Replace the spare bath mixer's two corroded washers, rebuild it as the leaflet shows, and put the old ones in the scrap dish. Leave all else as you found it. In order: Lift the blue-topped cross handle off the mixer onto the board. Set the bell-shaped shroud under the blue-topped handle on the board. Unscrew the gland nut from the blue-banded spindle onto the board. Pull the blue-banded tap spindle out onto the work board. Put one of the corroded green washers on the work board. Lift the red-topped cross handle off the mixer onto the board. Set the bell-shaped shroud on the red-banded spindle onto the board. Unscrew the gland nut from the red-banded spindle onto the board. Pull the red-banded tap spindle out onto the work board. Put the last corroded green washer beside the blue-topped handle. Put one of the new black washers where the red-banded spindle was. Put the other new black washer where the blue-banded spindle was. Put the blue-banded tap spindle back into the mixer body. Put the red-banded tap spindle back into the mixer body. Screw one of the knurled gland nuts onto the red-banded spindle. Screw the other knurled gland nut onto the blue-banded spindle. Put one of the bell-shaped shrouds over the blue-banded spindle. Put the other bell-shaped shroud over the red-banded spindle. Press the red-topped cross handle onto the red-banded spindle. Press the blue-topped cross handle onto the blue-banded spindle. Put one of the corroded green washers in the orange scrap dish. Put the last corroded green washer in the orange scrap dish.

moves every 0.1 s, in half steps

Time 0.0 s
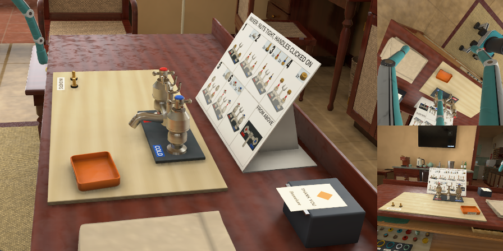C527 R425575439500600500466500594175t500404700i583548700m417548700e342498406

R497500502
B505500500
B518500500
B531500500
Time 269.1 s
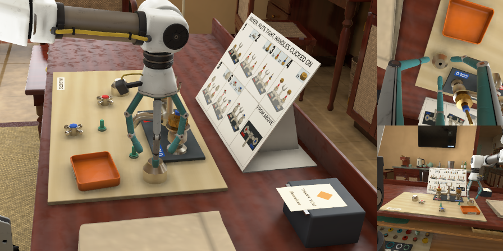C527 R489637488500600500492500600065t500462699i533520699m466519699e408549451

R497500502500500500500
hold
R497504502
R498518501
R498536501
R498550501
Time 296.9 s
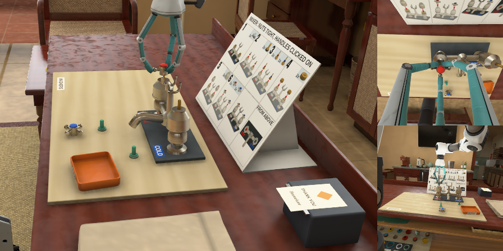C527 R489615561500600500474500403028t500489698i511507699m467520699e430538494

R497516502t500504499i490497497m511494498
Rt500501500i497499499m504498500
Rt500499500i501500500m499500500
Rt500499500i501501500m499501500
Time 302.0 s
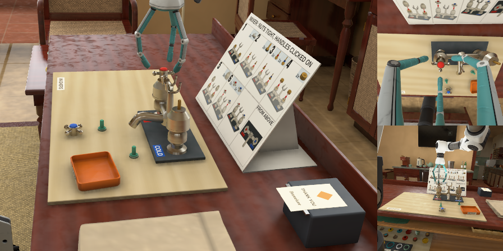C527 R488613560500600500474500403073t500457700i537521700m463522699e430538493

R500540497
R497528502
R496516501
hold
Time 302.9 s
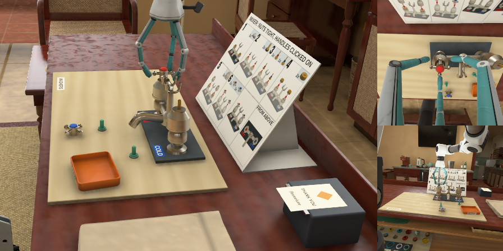C527 R489618560500600500474500403065t500462700i534520699m466519700e429540493

Rt500506500i496498500m504498500
Rt500506500i496497500m505498500
Rt500506500i496497500m501500500
Rt500506500i496497500
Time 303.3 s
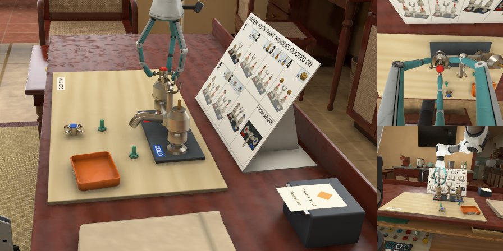C527 R489618560500600500474500403056t500469700i530517699m468519700e429540493

Rt500506500i496498500
Rt500506500i496498500
Rt500506500i496498500
Rt500506500i496498500
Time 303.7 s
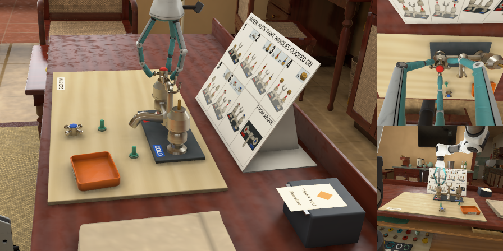C527 R489618560500600500474500403047t500477700i525514699m467519700e429540493

Rt500506500i496498500
Rt500506500i496498500
Rt500506500i496498500
Rt500506500i496498500
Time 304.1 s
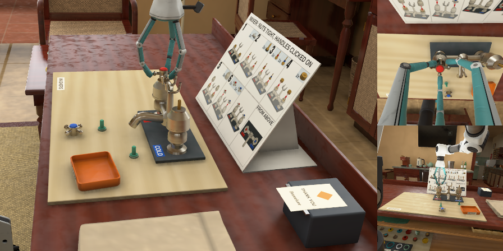C527 R489618560500600500474500403038t500485700i520512699m467519700e429540493

Rt500506500i496498500
Rt500501499i496498500
Rt500500499i496498500
Ri496498500m500499500
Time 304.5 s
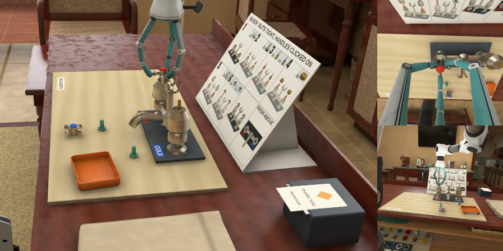C527 R489618560500600500474500403034t500486700i515509699m467519700e429540493

Ri496497500
Ri496497500
Ri496497500
Rt500504499i496498499m506497499
Rt500511496i489494495m514492497
Rt500517493i481489491m522488494
Rt500512496i486492494m515491497
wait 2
R497494500
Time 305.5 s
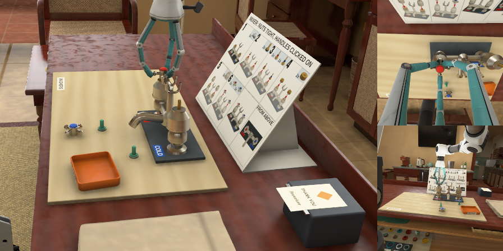C527 R489618560500600500474500403029t500487699i511507699m469518699e429540493

R496492501
R497490502
R497492502t500513495i484491493m517491495
Rt500515495i482490492m519489495
Rt500516494i480489491m521488494
Ri480488491
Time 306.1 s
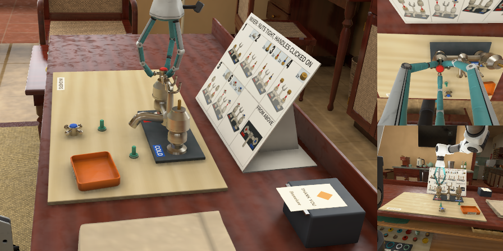C527 R489617560500600500474500403028t500487699i511507699m469518700e429540493

Rt500512496i485491494m516491496
Rt500504499i495497498m505497499
Rt500499500i501500500m499500500
Rt500499500i501501500m499501500
Rt500498500i501501500m499501500
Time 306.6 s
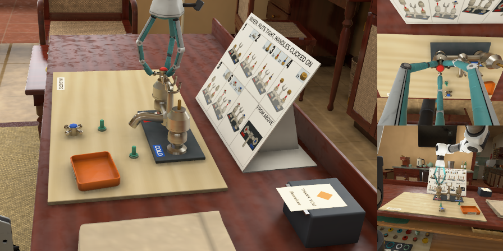C527 R489616560500600500474500403032t500486699i513508700m467519700e429540493

Rt500497500i501501500m499501500
R497502500t500493500i506504500m496502500
Rt500484500i514508500m491505500
Rt500480500i518510500m487507500
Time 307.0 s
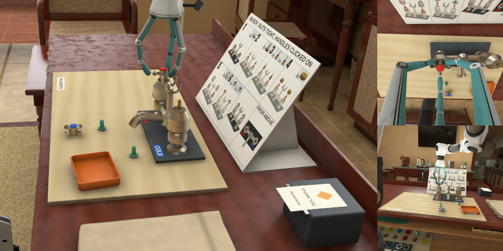C527 R489616560500600500474500403052t500473699i522513700m461522700e429540493

Rt500480500i518510500m486508500
Rm492505499
Rm498502499
Rm502499500
Rm503498500
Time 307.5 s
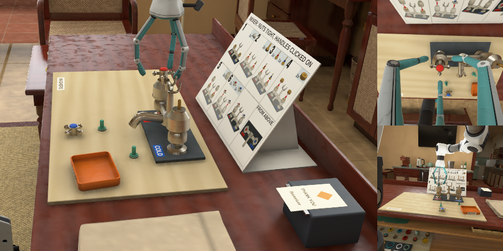C527 R489616560500600500474500403081t500458699i537521700m452528699e429540493

Rm504498500
Rm504498500
Rm504498500
Rm504497500
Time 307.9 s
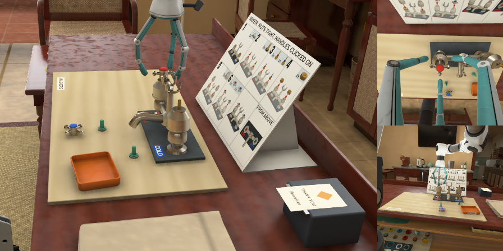C527 R489616560500600500474500403077t500458699i537521700m457525699e429540493

R497496502m504497500
R497480502m504497500
R494460499500502500500m504498500
R476450490500510500500m504498500
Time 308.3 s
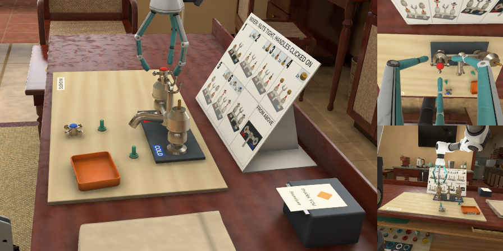C527 R488612560500600500473500404073t500458699i537521700m462522699e429538493

R453454479500522500500
R425472463500528500500
R402490452500532500500
R389508446498532501500
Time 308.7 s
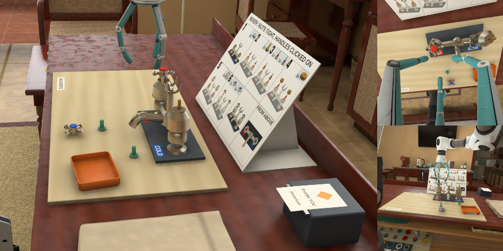C527 R475607553501600500457501410072t500458699i537521700m463521699e427538480

R385520444500532503500
R386532446500530503500
R390540448500530503500
R393550449500532503500
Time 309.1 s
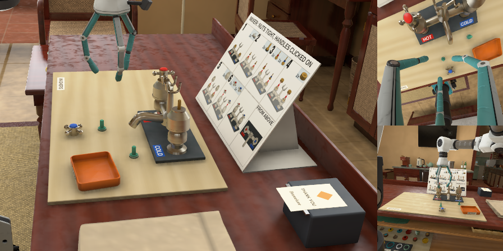C527 R455613543501600500441501419072t500458699i537521700m463521699e419542464

R398558452500532503500
R404570455498532501500
R415578460500530500500
R434582468500532500500
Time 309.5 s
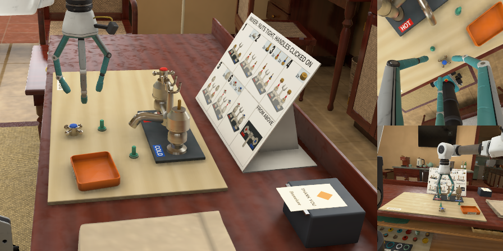C527 R439626535501600500426501433072t500458699i537521700m463521699e411545452

R453578479501532502500
R473562490501532502500
R487544495500528500500
R494524499500520500500
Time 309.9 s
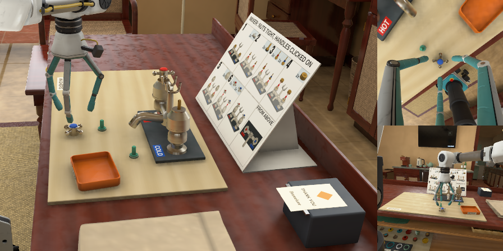C527 R435636532500600500415500448072t500458699i537521700m463521699e407549449

hold
hold
hold
R498520501
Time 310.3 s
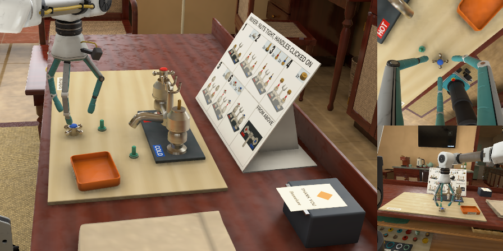C527 R435637533500600501413500450072t500458699i537521700m463521699e406550449

R498538501500502500500
R497552500
R498550501
R497542500
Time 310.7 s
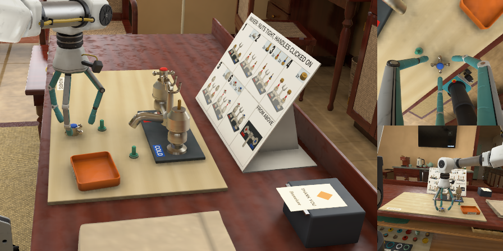C527 R435645532500600500413500451072t500458699i537521700m463521699e406553451

R498530501499500498500
R498516501
R498506501
hold
Rt500503500i497498500m502499500
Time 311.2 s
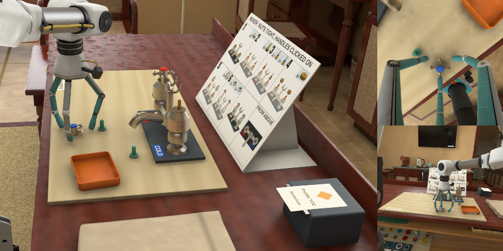C527 R435648532500600500413500451072t500458699i537521700m463521699e405554451

Rt500505500i495497500m504498500
hold
Rt500505500i495497500m504498500
Rt500505500i495497500m504497500
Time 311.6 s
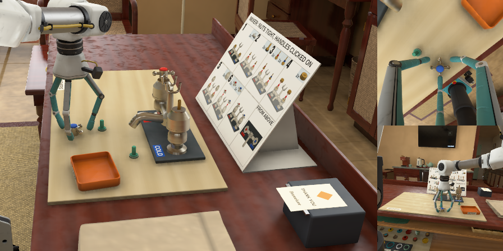C527 R435648532500600500413500451062t500463699i532518700m467519699e405554451

Rt500505500i495497500m504497500
Rt500505500i495497500m499500500
Rt500505500i495497500
Rt500505500i495497500
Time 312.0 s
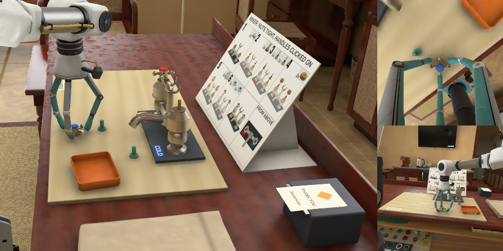C527 R435648532500600500413500451052t500470699i525515700m468518699e405554451

Rt500505500i495497500
Rt500505500i495497500
Rt500505500i495497500
Rt500504500i495497500
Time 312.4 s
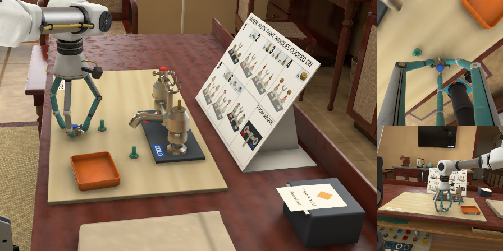C527 R435648532500600500413500451043t500476699i519511700m467519699e405554451

Rt500504500i495497499
Rt500504500i495497499
Rt500504500i495497500
Rt500504500
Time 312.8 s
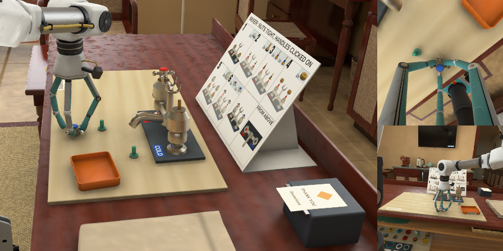C527 R435648532500600500413500451036t500481699i514508699m467519699e405554451

Rt500504500i496498500
Rt500504500i501501500
Rt500501500
Rt500503499i494496498m506497499
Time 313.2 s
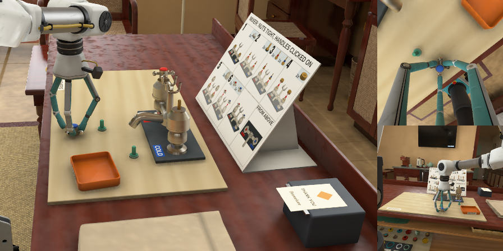C527 R435648532500600500413500451033t500485699i513508700m467519699e405554451

Rt500503499i492495498m507496499
Rt500504499
Rt500505499i492496498m507496499
Rt500506498i491496497m508495499
Ri490495496m509495498
Rt500507497
Ri490494496m509494498
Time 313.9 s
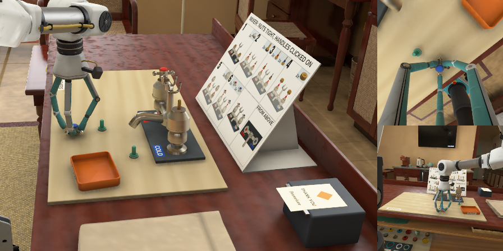C527 R435648532500600500413500451030t500486699i511506700m469518699e405554451

Rm510494498
R498496501
R498488501500498500500
R506462501500488500500t500507498i489494496m511494498
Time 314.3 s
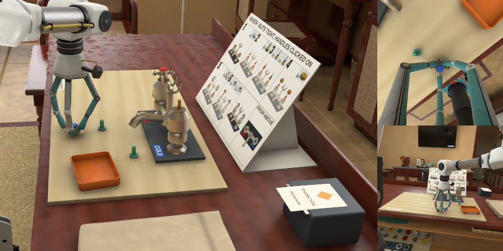C527 R435647532500600500413500451029t500486698i511506700m469517699e405554451

R515436497500478500500i489493496
R539412492500472500500
R560402485500470500500t500508497i487492494m513493497
R579402481500468500500t500509497
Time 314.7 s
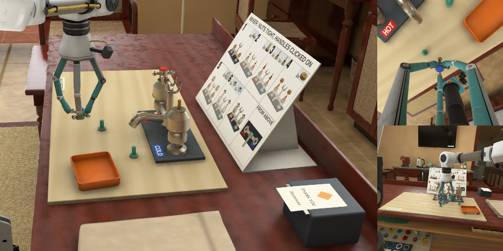C527 R441634531500600500421500438029t500486699i511506700m469517699e408548450

R591408477500468500500
R602418475500468500500i488493495
R606426474500468500500
R612434475500468500500
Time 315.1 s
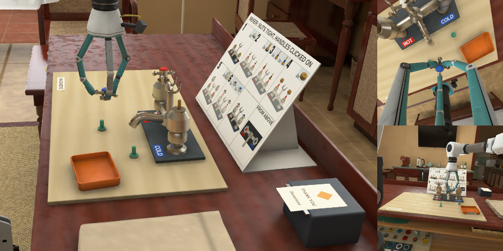C527 R459618527500600501435500424029t500486698i511506699m469517699e412541451

R614438474499468498500
R618446473499468498500
R619454470499468498500
R620468472499468498500
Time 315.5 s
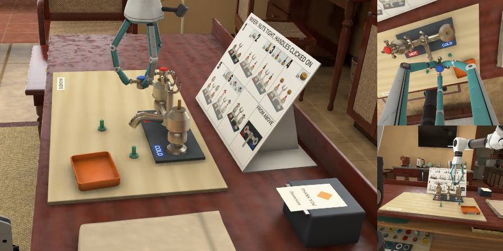C527 R481608522499600501452500412029t500486698i511506699m469517699e418536458

R614482471499468498500i488492495m512492497
R591506477499468498500
R562526483499470498500
R531534492499478496500
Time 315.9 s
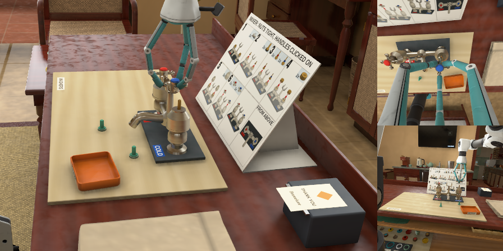C527 R498608517498600500470500405029t500486698i511506699m469516699e424534468

R510528497
R500516500
hold
Rt500508498i488491495
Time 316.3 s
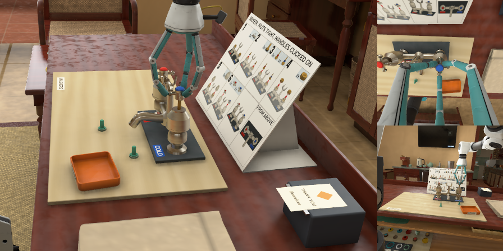C527 R500612517500600500475500403029t500486698i511506699m469516699e424535469

hold
hold
R496502501
R494504499
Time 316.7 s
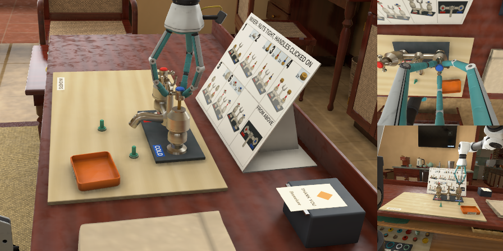C527 R500612517500600500475500403029t500485699i511506699m469516699e424535469

R496510498
R497514500
hold
R497506502
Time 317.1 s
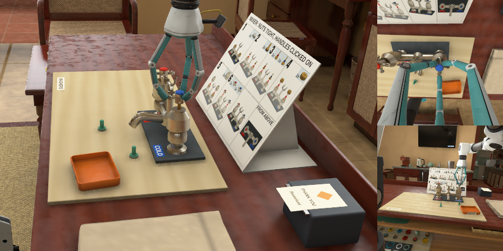C527 R500614516500600500475500403029t500485699i511505699m469516699e424536469

Rt500510497i489491495m512495498
hold
hold
R497508502
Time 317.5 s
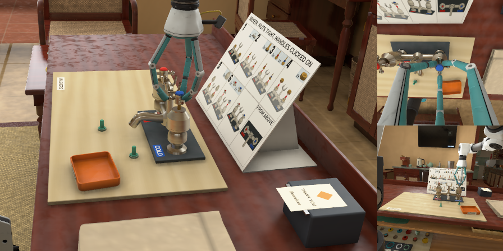C527 R500614516500600500475500403029t500485699i511505699m470517699e423536469

R497516502i488491495m510493498
R496518501
R496514501t500507498i491493496m508494498
R497508502t500502500i497498499m503499500
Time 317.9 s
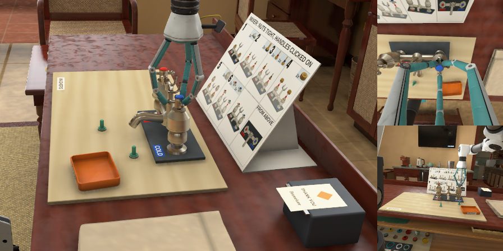C527 R500617516500600500475500403029t500485699i511505699m470516699e423537469

Rt500499500i501500500m500501500
Rt500499500i501501500m499501500
Rt500498500i502501500m498501500
R497504500t500497500i502501500m498501500
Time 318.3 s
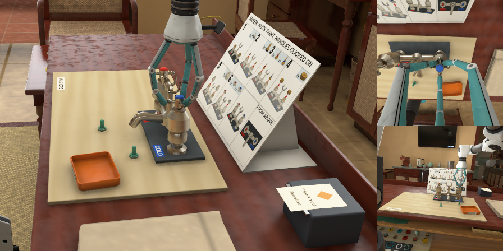C527 R500617516500600500475500403033t500483699i513506700m468518699e423537470

Rt500492500i506503500m495503500
Rt500485500i515509500m491506500
Rt500482500i518512500m487508500
Rt500483500i517511500m487508500
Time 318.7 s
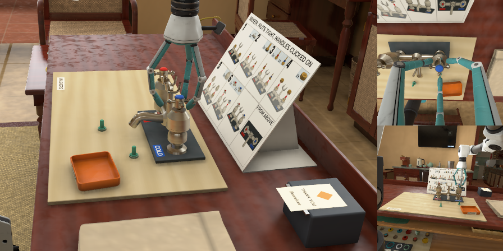C527 R500617516500600500475500403060t500468699i527514700m459523699e423538469

Rm493504500
Ri505503500m498501500
Rm502499500
Rm504498500
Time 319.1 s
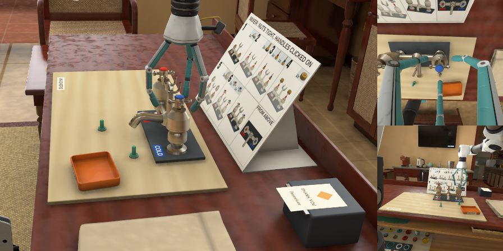C527 R500617516500600500475500403080t500458699i536521700m453527699e423538469

Rm504498500
Rm504498500
Rm504498500
Rm504497500
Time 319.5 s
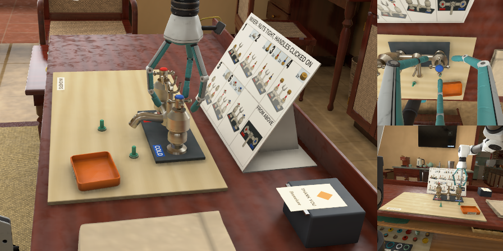C527 R500617516500600500475500403076t500458699i537521700m458524699e423537469

R497496502m504497500
R497476502m504497500
R496454498m504498500
R489444478
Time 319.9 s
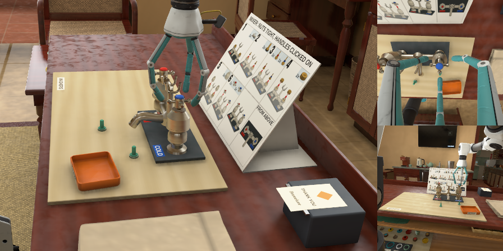C527 R500613516500600500475500403072t500458699i537521700m463521699e423536469

R482454457m501500500
R479484446
R481514452
R488530472
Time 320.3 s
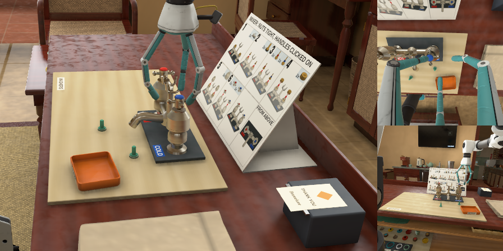C527 R497610507501600500474500403072t500458699i537521700m463521699e420534461

R493532490
R496530501
R494530499498500501500
R496530498t500498501
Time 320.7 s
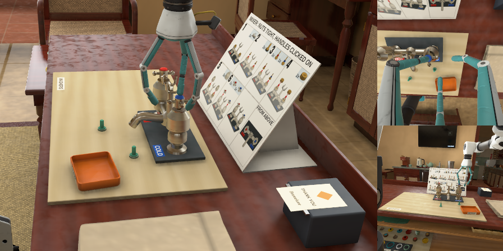C527 R497612507501600502474503403071t500460698i537521700m463521699e420535460

Rt500497502
hold
Rt500496503
Rt500495503
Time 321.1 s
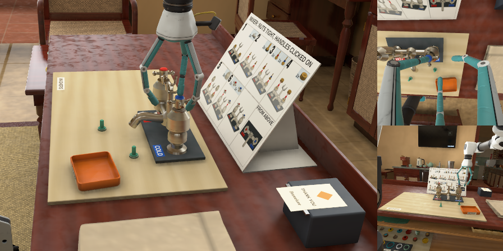C527 R497612507502600503474504403070t500460699i537521700m463521699e419536460

R495524496
R495510496t500494502
R497492502t500494502
R502476520t500495501
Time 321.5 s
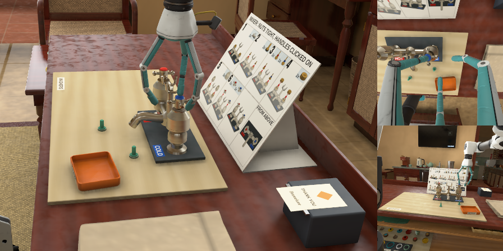C527 R497612507500600502474502403073t500456701i537521700m463521699e419535460

R510468545t500496501
R513484557t500501499
R513512557t500503499
R508538539
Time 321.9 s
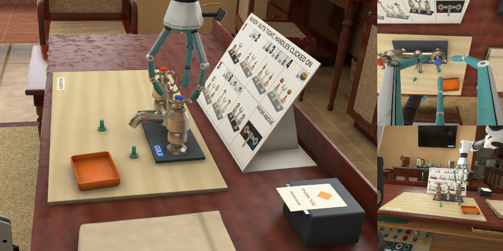C527 R500611516500600500475500403073t500456700i537521700m463521699e423534467

R504546519t500502499
R498540504
R497528500
R496514501
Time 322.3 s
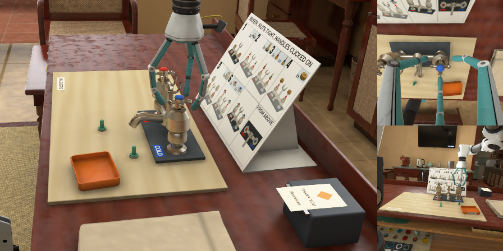C527 R500617517500600500475500403072t500458699i537521700m463521699e424537470

hold
hold
Rt500503500i497499500m502499500
Rt500505500i495498500m504497500
hold
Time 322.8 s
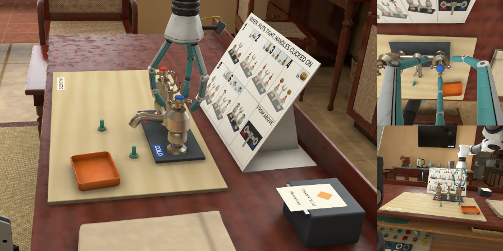C527 R500617517500600500475500403068t500460699i534520700m465520699e424537470

Rt500505500i496497500m504498500
Rt500505500i496497500m504498500
Rt500505500i496497500m504498500
Rt500505500i495497500m500500501
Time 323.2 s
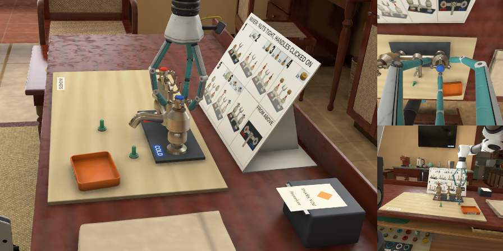C527 R500617517500600500475500403057t500467699i529517700m468518700e424537470

Rt500505500i495497500m499500500
Rt500505500i495497500
Rt500505500i495497500
Rt500505500i495497500
